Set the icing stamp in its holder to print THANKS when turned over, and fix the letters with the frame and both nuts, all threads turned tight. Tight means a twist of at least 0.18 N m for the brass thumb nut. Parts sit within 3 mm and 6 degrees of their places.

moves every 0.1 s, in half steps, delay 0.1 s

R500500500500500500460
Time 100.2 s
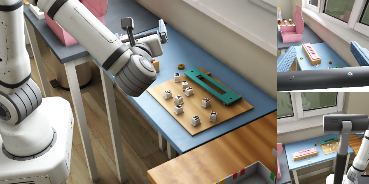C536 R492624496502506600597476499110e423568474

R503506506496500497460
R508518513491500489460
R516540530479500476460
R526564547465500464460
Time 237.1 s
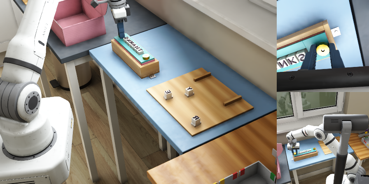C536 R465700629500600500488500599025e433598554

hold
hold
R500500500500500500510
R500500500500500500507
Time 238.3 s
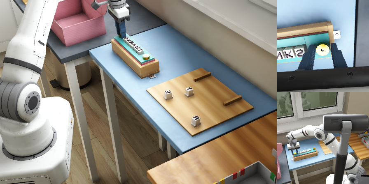C536 R465700629500600500448500586032e433598554

R500500500498382500500
R500500500500382500500
R500500500500382500500
R500498500498384500500
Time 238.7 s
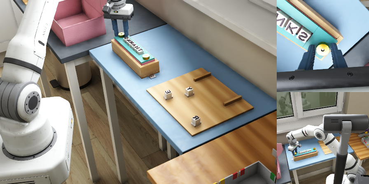C536 R465700629500600500402500521032e433598554

R500498500498384500500
R500500500500382500500
R500500498500382500500
R500498498500382500500
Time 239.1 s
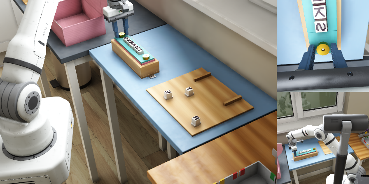C536 R465700629500600500417500444032e433598554

R500498500498382500500
R500500500498382500500
R500500500500384500500
R500500500500384500500
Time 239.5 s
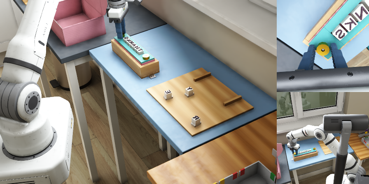C536 R465700629500600500485500401032e433598554

R500498500500388500485
R500500500500422500500
hold
R500500500
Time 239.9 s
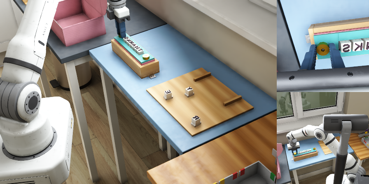C536 R465700629500600500547500412025e433598553

R500500500500506500500
R500500500500540500500
R500500500500584500500
R500500500500610500500
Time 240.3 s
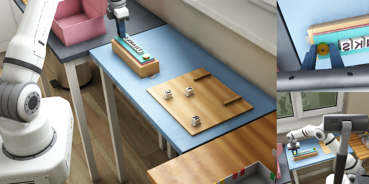C536 R465700629500600500531500405025e433598553

R500500500502616500500
R500500500502618500500
R500500500502618500500
R500500500500618500500
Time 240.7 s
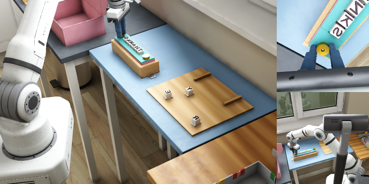C536 R465700629500600500453500412025e433598553

R500500500502618500500
R500500500502618498500
R500500500500616498500
R500500500500616500500
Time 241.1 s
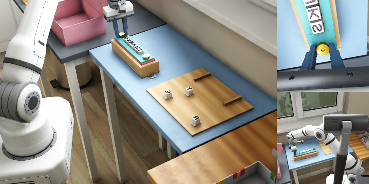C536 R465700629500600500403500474025e433597553

R500500500502618500500
R500500500502618498500
R500500500502618500500
R500500500500618500500
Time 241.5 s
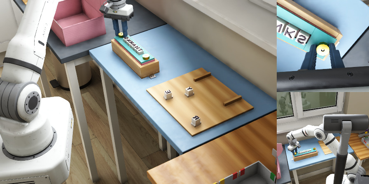C536 R465700629500600500415500552025e433598553

R500500500500618500500
R500500500502616500500
R500500500502612500500
R500500500502576500500
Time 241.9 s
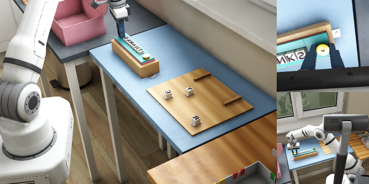C536 R465700629500600500479500598025e433598554

R500500500500534500500
hold
hold
R500500500500500500510
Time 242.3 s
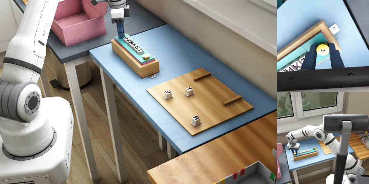C536 R465700629500600500503500600025e433598554

R500500500500500500507
hold
hold
R500500500500496500500
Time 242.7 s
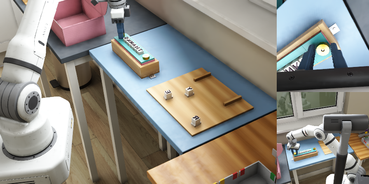C536 R465700629500600500503500600032e433598554

R500500500500460500500
R500500500500416500500
R500498500500390500500
R500498500498384500500
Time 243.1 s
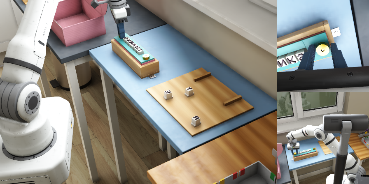C536 R465700629500600500467500594032e433598554

R500500500498382500500
R500500500498382500500
R500500500500382500500
R500500500500382500500
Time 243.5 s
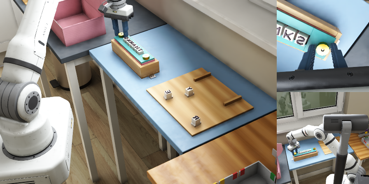C536 R465700629500600500409500541032e433598554

R500500500498382500500
R500500500498384500500
R500500500500384500500
R500500498500382500500
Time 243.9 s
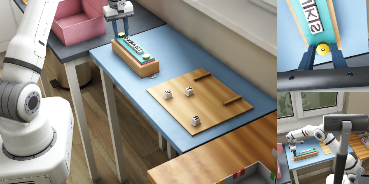C536 R465700629500600500412500453032e433598554

R500498500500382500500
R500498500498382500500
R500500500500384500500
R500500500500384500500
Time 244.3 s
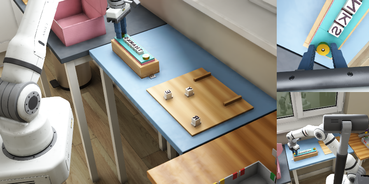C536 R465700629500600500465500406032e433598554

R500500500500382500500
R500500500500386498485
R500500500500424498500
R500498500500468500500
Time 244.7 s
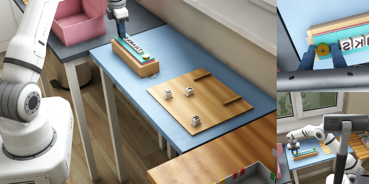C536 R465700629500600500541500409027e433598553

R500498500
R500498500500504500500
R500498500500544500500
R500498500500590500500
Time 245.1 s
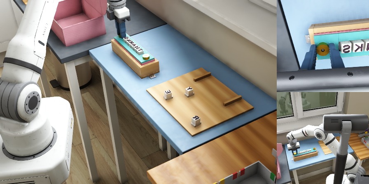C536 R465700629500600500544500410025e433598553

R500498500500618500500
R500498500502624500500
R500498500502626500500
R500498500502628500500
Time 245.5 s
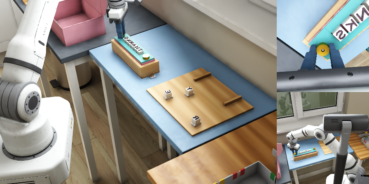C536 R465700629500600500467500406025e433598554

R500498500502628500500
R500498500502626500500
R500498500502626500500
R500498500502624500500
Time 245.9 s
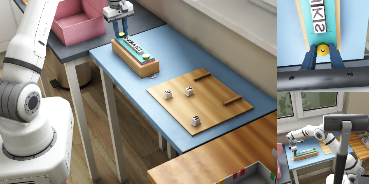C536 R465700629500600500406500465025e433598554

R500498500502608498500
R500498500500588498500
R500498500500570500500
R500498500500562500500
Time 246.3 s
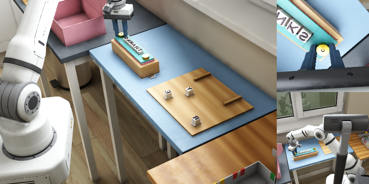C536 R465700629500600500406500533025e433598554

R500498500502558500500
R500500500500558498500
R500500500500558500500
R500500500500556500500
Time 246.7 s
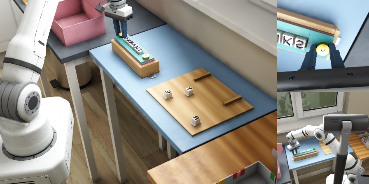C536 R465700629500600500426500567025e433598554

R500500500500556500500
R500500500500558500500
R500500500500558500500
R500500500502556500500
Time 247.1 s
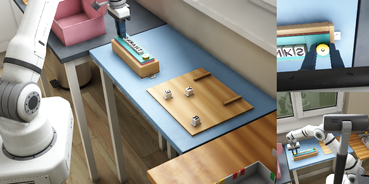C536 R465700629500600499457500590025e433598554

R500500500502538500500
R500500500500518500500
hold
hold
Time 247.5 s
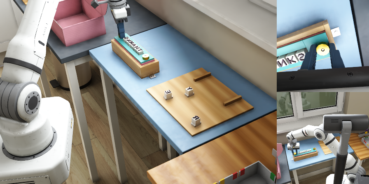C536 R465700629500600500477500597025e433598554

R500500500500500500511
hold
hold
hold
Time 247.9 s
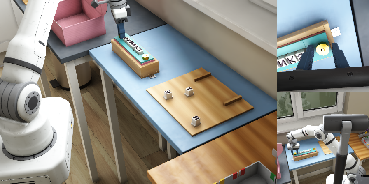C536 R465700629500600500477500597036e433598554

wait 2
R500484498
R498466496502500498500
R494438487507500495500
R487420473513500494500
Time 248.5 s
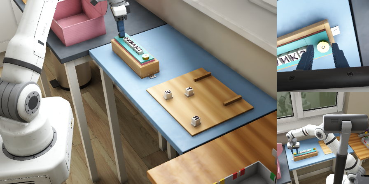C536 R465696628500600501477499597036e433596553

R481410456523500491500
R473416443529500486500
R470428437532500484500
R471442441531500486500
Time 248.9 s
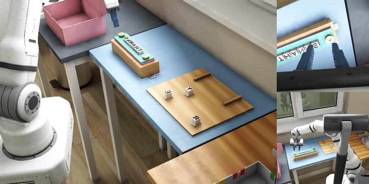C536 R461680619508598517477485596036e425581536

R478462454523500491500
R486478471515500494500
R495490489508500497500
hold
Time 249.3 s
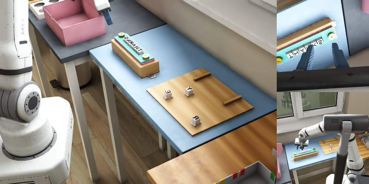C536 R457673611514594532475472593036e417572519

hold
hold
hold
R500500498
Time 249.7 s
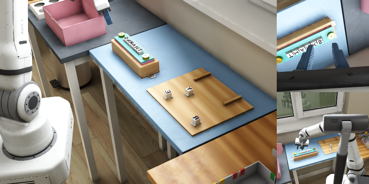C536 R457672611514593533475471593036e417571518

hold
hold
hold
hold
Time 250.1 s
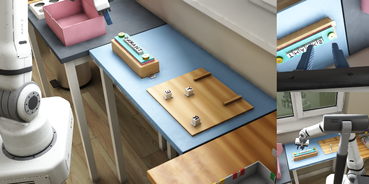C536 R457672610514594533475471593036e417571518

hold
hold
hold
hold
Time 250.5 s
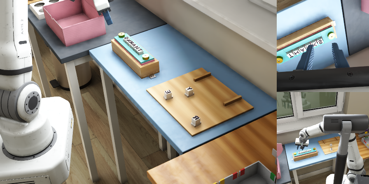C536 R457672610514594532475472593036e417571518

done
